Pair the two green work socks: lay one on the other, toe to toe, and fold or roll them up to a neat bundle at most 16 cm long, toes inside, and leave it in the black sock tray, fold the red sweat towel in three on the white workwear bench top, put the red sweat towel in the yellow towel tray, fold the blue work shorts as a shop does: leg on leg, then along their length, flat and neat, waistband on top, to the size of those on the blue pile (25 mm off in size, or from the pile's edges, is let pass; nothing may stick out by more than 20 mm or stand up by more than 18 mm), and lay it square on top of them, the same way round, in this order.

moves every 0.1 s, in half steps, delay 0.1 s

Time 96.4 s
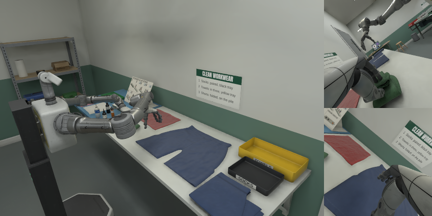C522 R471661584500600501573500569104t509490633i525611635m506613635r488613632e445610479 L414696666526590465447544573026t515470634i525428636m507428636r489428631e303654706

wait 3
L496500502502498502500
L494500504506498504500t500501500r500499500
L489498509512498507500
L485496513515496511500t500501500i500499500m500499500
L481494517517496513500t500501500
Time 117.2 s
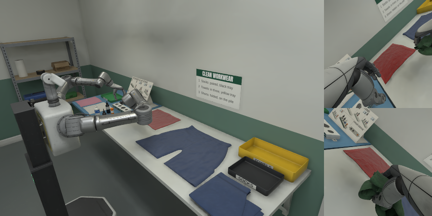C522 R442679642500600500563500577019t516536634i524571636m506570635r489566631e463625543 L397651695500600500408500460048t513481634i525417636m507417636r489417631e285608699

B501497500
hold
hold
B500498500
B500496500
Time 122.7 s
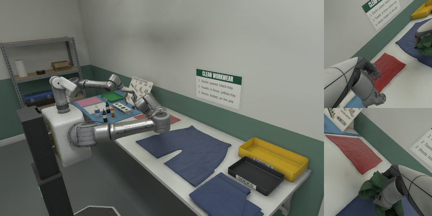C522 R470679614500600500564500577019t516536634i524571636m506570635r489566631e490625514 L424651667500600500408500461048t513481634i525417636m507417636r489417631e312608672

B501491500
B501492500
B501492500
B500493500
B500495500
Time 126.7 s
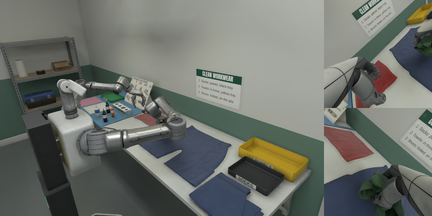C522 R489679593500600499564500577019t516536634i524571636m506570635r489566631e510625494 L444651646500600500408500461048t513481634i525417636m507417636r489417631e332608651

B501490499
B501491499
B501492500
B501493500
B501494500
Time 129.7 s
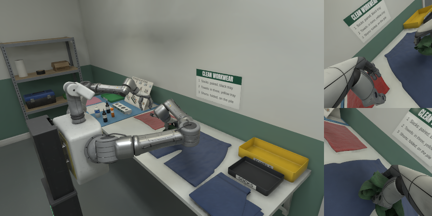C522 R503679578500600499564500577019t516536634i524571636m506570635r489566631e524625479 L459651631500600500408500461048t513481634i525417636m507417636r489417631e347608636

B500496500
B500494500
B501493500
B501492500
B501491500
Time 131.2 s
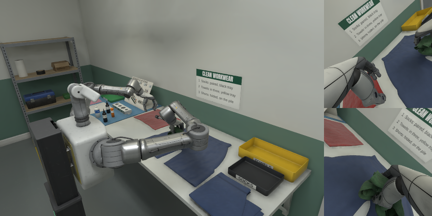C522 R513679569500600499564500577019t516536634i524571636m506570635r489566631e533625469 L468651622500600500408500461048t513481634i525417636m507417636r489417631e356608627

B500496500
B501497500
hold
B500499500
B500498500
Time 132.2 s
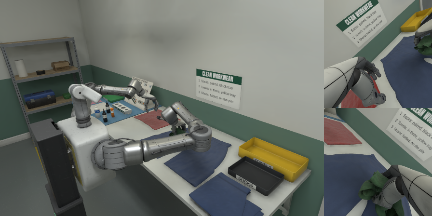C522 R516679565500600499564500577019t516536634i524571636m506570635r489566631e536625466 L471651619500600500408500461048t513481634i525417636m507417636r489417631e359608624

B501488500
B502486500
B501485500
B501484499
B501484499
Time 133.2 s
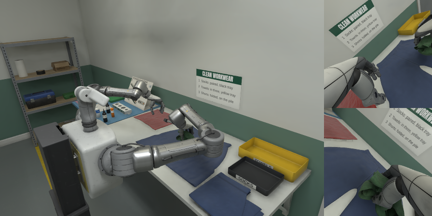C522 R527679553500600500564500577019t516536634i524571636m506570635r489566631e547625454 L483651607500600500408500461048t513481634i525417636m507417636r489417631e370608612

B502482499
B501483499
B501483500
B501484500
B502485500
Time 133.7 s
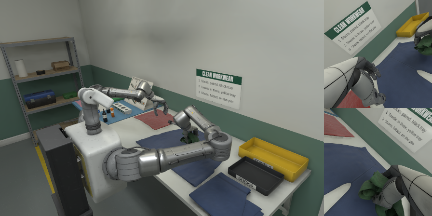C522 R533678546500600500564500577019t516536634i524571636m506570635r489566631e553625447 L489651600500600500408500462048t513481634i525417636m507417636r489417631e377608606

B502486500
B501487500
B501489500
B501490500
B501491500
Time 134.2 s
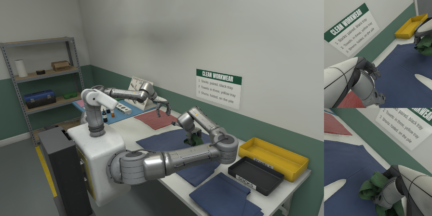C522 R538678542500600500564500577019t516536634i524571636m506570635r489566631e558625442 L493651595500600500408500462048t513481634i525417636m507417636r489417631e381608601

B500493500
B500495500
B500497500
hold
hold
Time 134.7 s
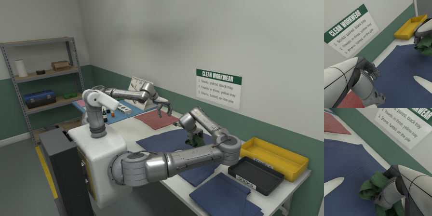C522 R539679540500600500564500577019t516536634i524571636m506570635r489566631e559625441 L495651594500600500408500462048t513481634i525417636m507417636r489417631e383608599

R506496494
R517494487
R534490476500502500500
R546486465500504500500
R559484458502506500500
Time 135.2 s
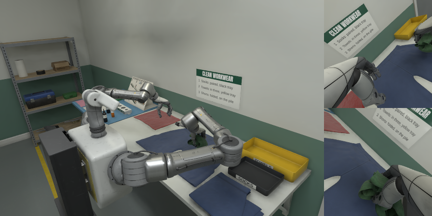C522 R546677536500600499565500576019t516536634i524571636m506570635r489566631e561624435 L495651594500600500408500462048t513481634i525417636m507417636r489417631e383608599

R565486454
R569488454500504500500
R569488454500506500500
R569490454500506500500
R569492454500504500500
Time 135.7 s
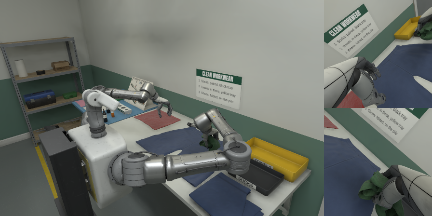C522 R563674525500600500569500573019t516536634i524571636m506570635r489566631e563622420 L495651594500600500408500462048t513481634i525417636m507417636r489417631e383608599

R569494454500504500500
R567494454500506500500
R567496454500506500500
R567496454500506498500
R567498456500504498500
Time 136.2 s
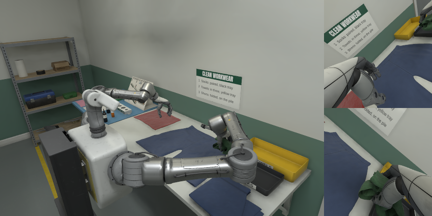C522 R581673514500600500572500570019t516536634i524571636m506570635r489566631e563622408 L495651594500600500408500462048t513481634i525417636m507417636r489417631e383608599

R565496456500504500500
R565498456500504500500
R565502456502506500500
R565508456
R563516458500504498500
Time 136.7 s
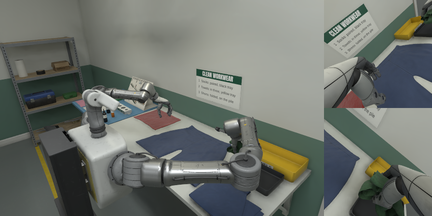C522 R598674503499600500574500567019t516536634i524571636m506570635r489566631e562623400 L495651594500600500408500462048t513481634i525417636m507417636r489417631e383608599

R565524458500504498500
R563530458500506498500
R557532462
R546528467500504500500
R532520476
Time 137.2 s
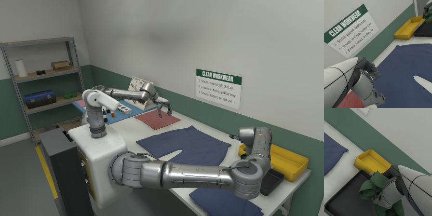C522 R614682493500600500577500564019t516536634i524571636m506570635r489566631e561627396 L495651593500600500408500462048t513481634i525417636m507417636r489417631e383608599

R519510487
R508504495
hold
R498498498
hold
hold
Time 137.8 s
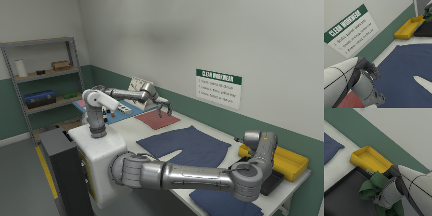C522 R617683491500600500577500564019t516536634i524571636m506570635r489566631e561628396 L495651594500600500408500462048t513481634i525417636m507417636r489417631e383608599

R498500500
R498506500
R498516500
R498524500
R498528500500502498500
R498530500
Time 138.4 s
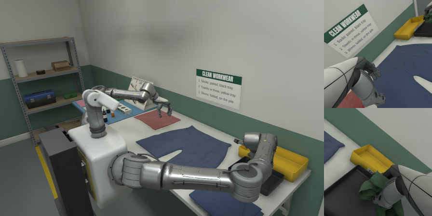C522 R617688492500600500577500564019t516536634i524571636m506570635r489566631e561630396 L495651594500600500408500462048t513481634i525417636m507417636r489417631e383608599

R498532498
R498532498
R498532500500502500500
R498532500
R498530500
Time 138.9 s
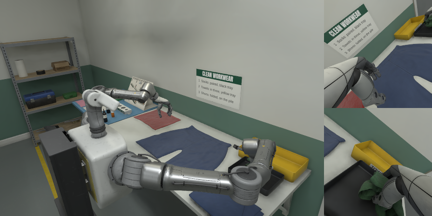C522 R617696492500600500578500563019t516536634i524571636m506570635r489566631e561634397 L495651593500600500408500462048t513481634i525417636m507417636r489417631e383608599

R498526500
R498518500
R498512500
hold
hold
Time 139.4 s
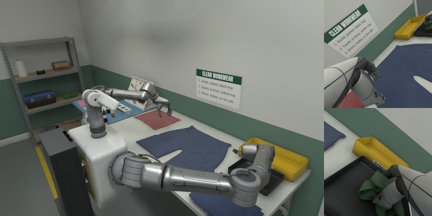C522 R617702492500600500578500562019t516536634i524571636m506570635r489566631e561636398 L495651594500600500408500462048t513481634i525417636m507417636r489417631e383608599

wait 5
R498498500t500501500
Rt500498500m500501500r500503500
Rt499495500i500501500m500502500r500506500
Rt499494500r500506500
hold
Rt500497499
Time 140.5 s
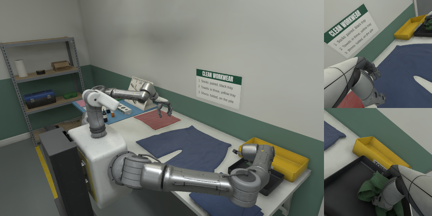C522 R617702492500600500578500562026t515530635i525572636m506572635r489572631e561636398 L495651594500600500408500462048t513481634i525417636m507417636r489417631e383608599

Rt500498499i500502499m500502500r500502500
Rt500497500i500503500m500503500r500503500
Rt500498500r500503500
hold
Rt500497500i500503500m500503500r500504500
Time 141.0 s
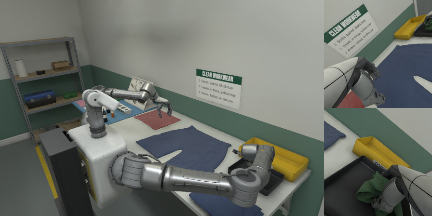C522 R617702492500600500578500562033t515526634i525575636m506575635r489576631e561636398 L495651594500600500408500462048t513481634i525417636m507417636r489417631e383608599

Ri500503500m500503500
hold
hold
Rt500498500i500503500m500503500r500502500
Rt499497500i500504500m500504500r500503500
Rm500503500
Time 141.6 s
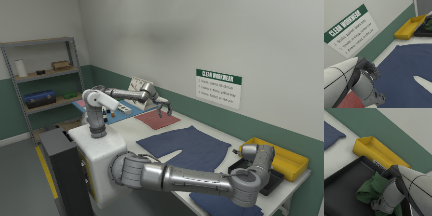C522 R617702492500600500578500562042t514522634i525580636m507580635r489581631e561636398 L495651594500600500408500462048t513481634i525417636m507417636r489417631e383608599

hold
Rt500498500i500502500m500502500r500502500
Rt499497500i500503500m500503500r500503500
hold
hold
Rt500499500
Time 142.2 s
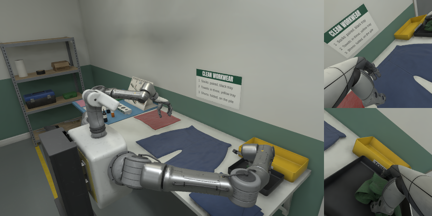C522 R617702492500600500578500562050t513518634i525584636m507584635r489585631e561636398 L495651594500600500408500462048t513481634i525417636m507417636r489417631e383608599

hold
Rt500497500i500503500m500503500r500503500
Rt499497500
Rr500503500
hold
Rt500497500i500502500m500502500r500503500
Rt499496500i500503500m500504500r500503500
Ri500503500m500503500r500503500
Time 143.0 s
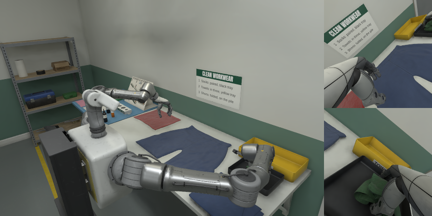C522 R617702492500600500578500562060t512513634i525589636m507589635r489590631e561636398 L495651594500600500408500462048t513481634i525417636m507417636r489417631e383608599

hold
Rt500498500i500503500m500502500r500503500
Rt500497500i500504500m500503500r500503500
Ri500503500m500503500
hold
Rt500497500i500503500m500503500r500503500
Rt499497500m500504500r500504500
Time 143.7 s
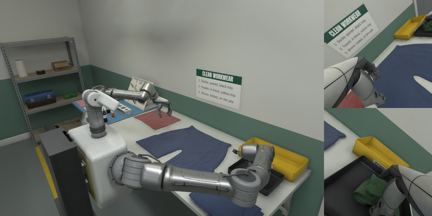C522 R617702492500600500578500562069t512508634i525594636m507594635r489594631e561636398 L495651594500600500408500462048t513481634i525417636m507417636r489417631e383608599

Rm500503500r500503500
hold
Rt499496500i500504500m500503500r500503500
hold
hold
Rr500501500
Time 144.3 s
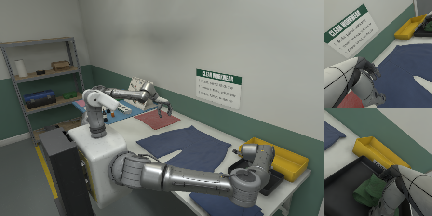C522 R617702492500600500578500562082t511502634i525600636m507599635r489600631e561636398 L495651594500600500408500462048t513481634i525417636m507417636r489417631e383608599

Rt500497500i500503500m500504500r500504500
hold
Rt499496500i500504500m500505500r500504500
Rt499496500i500504500m500504500r500504500
hold
hold
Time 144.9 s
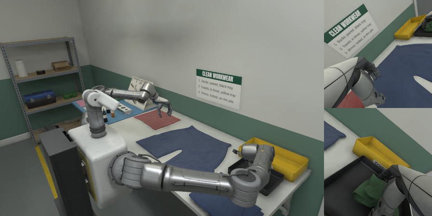C522 R617702492500600500578500562093t510496634i525606636m507606635r488606631e561636398 L495651594500600500408500462048t513481634i525417636m507417636r489417631e383608599

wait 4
R498494500
R498486500
R498474498
R498460498
R498448498
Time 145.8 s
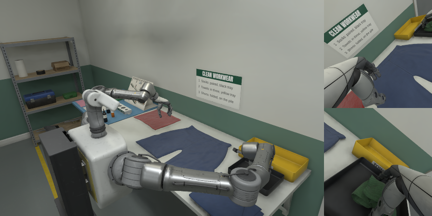C522 R617698492501600500578500562095t510496634i525606636m507606635r488607631e561634397 L495651594500600500408500462048t513481634i525417636m507417636r489417631e383608599

R498442498
R496442498500502502500
R492444497
R484446493500500500500
R477446490
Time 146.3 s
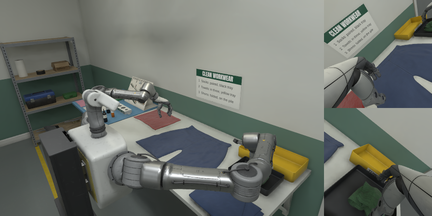C522 R615684491500600500579500562095t510496634i525606636m507606635r488607631e561627395 L495651594500600500408500462048t513481634i525417636m507417636r489417631e383608599

R469450488
R465454486
R469464488
R477474490
R486486495
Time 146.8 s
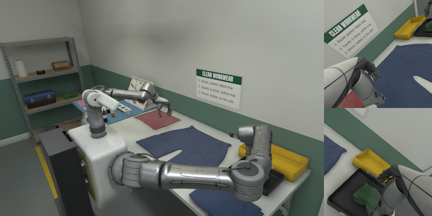C522 R608674489501600500578499562095t510496634i525606636m507606635r488607631e560621390 L495651593500600500408500462048t513481634i525417636m507417636r489417631e383608599

hold
hold
hold
B500501500
B500506500
B499513500
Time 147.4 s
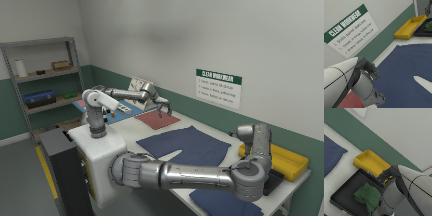C522 R607673489500600500578500562095t510496634i525606636m507606635r488607631e559621390 L495651594500600500408500462048t513481634i525417636m507417636r489417631e382608600

B499521500
B499528500
B499535500
B498542500
B498548500
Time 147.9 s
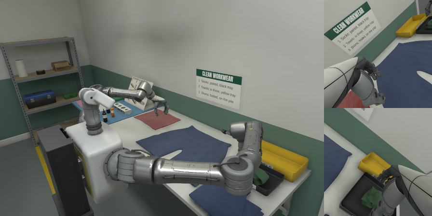C522 R599673499500600500578500562095t510496634i525606636m507606635r488607631e550621402 L486651604500600500408500462048t513481634i525417636m507417636r489417631e372608611

B498553500
B498558500
B498563500
B497567500
B497570500
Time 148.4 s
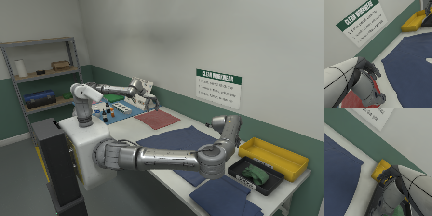C522 R580673521500600500578500562095t510496634i525606636m507606635r488607631e530621425 L467651626500600500408500462048t513481634i525417636m507417636r489417631e353608635

B497573500
B497575500
B497576500
B497577500
B497577500
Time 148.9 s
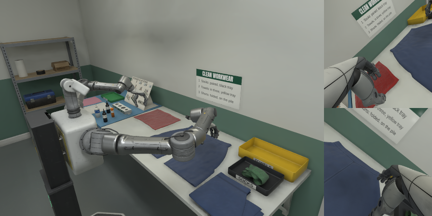C522 R555673550500600500578500562095t510496634i525606636m507606635r488607631e505621454 L442651655500600500408500462048t513481634i525417636m507417636r489417631e328608664

B497576500
B497574500
R498498498 B498572500
B498569500
B497565500
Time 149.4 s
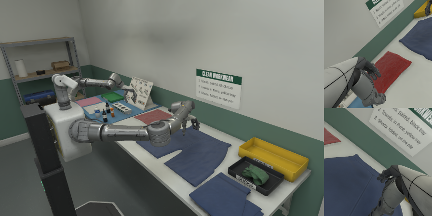C522 R530673580500600500578500562095t510496634i525606636m507606635r488607631e480621483 L417651685500600500408500462048t513481634i525417636m507417636r489417631e303608693

B497561500
B498556500
B498551500
B498545500
B498539500
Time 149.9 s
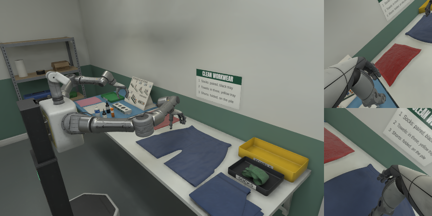C522 R511673602500600500578500562095t510496634i525606636m507606635r488607631e462621505 L398651707500600500408500462048t513481634i525417636m507417636r489417631e285608714

B499533500
B499526500
B500518500
B500511500
hold
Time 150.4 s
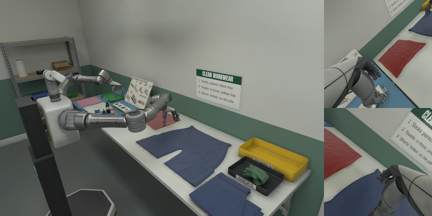C522 R502673613500600500578500562095t510496634i525606636m507606635r488607631e454621514 L389651718500600500408500462048t513481634i525417636m507417636r489417631e277608724

hold
hold
hold
hold
R491498509t500499500m500499500 L504502498500498500500
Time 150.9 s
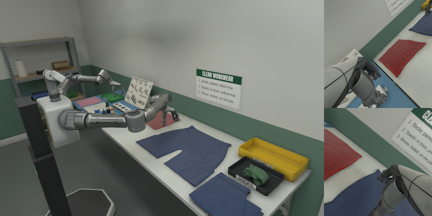C522 R502673613500600500578500562095t510496634i525606636m507606635r488607631e454621514 L389651718500600500408500462048t513481634i525417636m507417636r489417631e277608724

R485498519500498500500t500502500i500497500m500497500r500497500 L514506497500494500500
R476500536500496500500t501503500i500496500r500496500 L528512494500486500500
R467500552500494500500m500496500r500495500 L541520491500482500500m500501500
R458504567500490500500t500502499i500497499m500495500r500495500 L551528489500476500500
R453506573500490500500t501504500i500497500m500495500r500495500 L555534490500474500500t500499500i500501500r500501500
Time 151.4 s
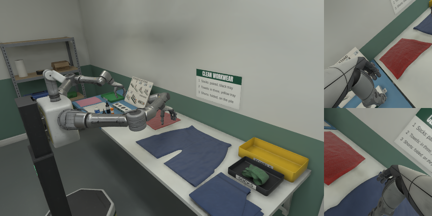C522 R497674622500600500576500565088t510498634i525602636m507602635r488602631e456622522 L396654717500600499412499452048t513481634i525417636m507417636r489417631e288611725

R453508573500490500500i500496500m500495500r500495500 L557538488502472498500
R455510569500488500500t501505500i500494500m500495500r500495500 L557540490502472498500
R458514563500488500500t501507500i500496500m500495500r500495500 L553542489502472500500
R460514560500488500500t501509500i500495500m500495500r500495500 L551542491500472500500
R462516558502486500500t501504500i500495500m500495500r500495500 L551544491500472498500
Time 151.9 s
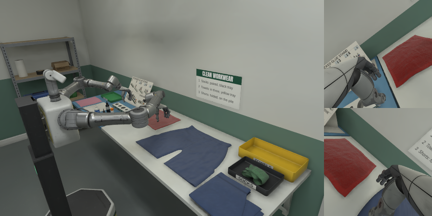C522 R486677640500600499569501572072t511506634i525595635m507594635r489594631e457625536 L411665715499600500427499432046t513480634i525418636m507418636r489417631e308620724

R464518556502486500500t501504500i500494500m500495500r500495500 L549548493502472498500t500499500m500501500r500501500
R469522550500486498500t501503500i500495500m500495500r500495500 L546548495502472500500e573528481
R473522548500486498500t501505500i500495500m500495500r500495500 L544548495502472500500i500501500
R475524542500486500500t501507500i500495500m500495500r500495500 L542548497502472498500
R475526540502486500500t501504500i500495500m500495500r500495500 L540552497500472498500
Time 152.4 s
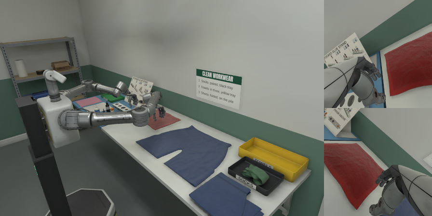C522 R478683654500600499560500580057t512513634i525587635m507586635r489586631e457630547 L424677713500600500446500416045t514480634i525419636m507419636r489418631e325627719

R477530539502484500500t501504500i500495500m500495500r500496500 L540554499500470500500
R480536537502482498500t501504500i500496500m500497500 L540556501502468500500
R484546533502480498500t499500500i500499500m500499500 L538560500504468498500
R486554527504482498500t500505500i500497500m500498500 L534562500504472498500e557540460
R491554515502488500500t500501500i500499500m500499500 L520560501504482498500e536534470
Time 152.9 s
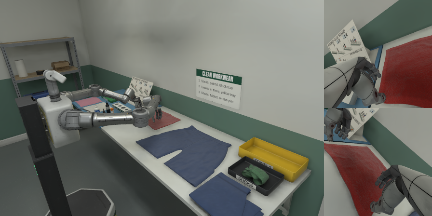C522 R473693663501600500547499588047t513519634i525581636m507581635r489582631e455637554 L434692714500600501471501404045t514480634i525419636m507419636r489418631e340638710

R494548506502494500500t500503500i500498500 L508552501502492498500
R496536500t500499500i500501500m500501500 L498538500
R496522500t500499500 L498522500
R498508498t500499500 L498510500
R498502498t500501500
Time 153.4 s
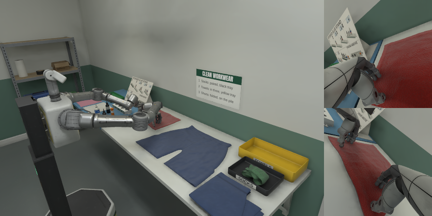C522 R472703665500600502543498590045t514520634i525581636m507581635r489582631e454642555 L436703714500600502477502403045t514480634i525419636m507419636r489418631e342643708

Rt500501500
hold
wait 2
L496496500
L496496502
hold
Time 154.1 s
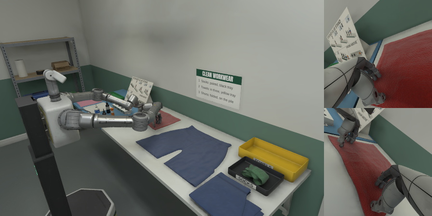C522 R473703665500600502543498590044t514521634i525581636m507581635r489582631e454642555 L436703714501600502476502403045t514480634i525419636m507419636r489418631e342643708

hold
hold
R498502500 L498502500
R498506500 L498508500
R498508500 L498510498
R498502500 L498508498
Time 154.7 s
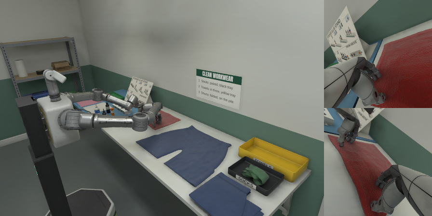C522 R473704665500600502543498590044t514521634i525581635m507581635r489582631e454643555 L436704715501600502476502403044t514480634i525419636m507419636r489418631e342643708

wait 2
L498502500
hold
R498502498
hold
R498500500 Li499500500
R498500500 Lt500500499m500500499
hold
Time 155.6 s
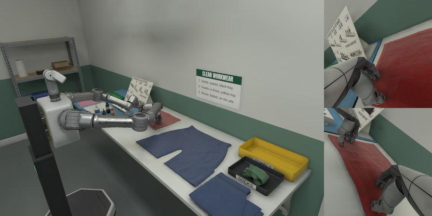C522 R473704665500600502543498590044t514521634i525581635m507581635r489582631e454643556 L436705715501600502476502403045t514480633i524419636m507419635r489418631e342644708

hold
L498500498t500499500
Lt500497500i500503499r500503500
Lt500491499i500506499m500502500r500506500
R494500498 L498500500t501486498i500509499m500504500
R490502497500504498500t500499500 L498500502500502500500t501489498r500504500
R486502495500506498500t500499500m499500500 L498500504500506500500t500495500m500503500r500504500
R480502493500508500500 L498500506500510500500t499500501i500501500m500502500r500504500
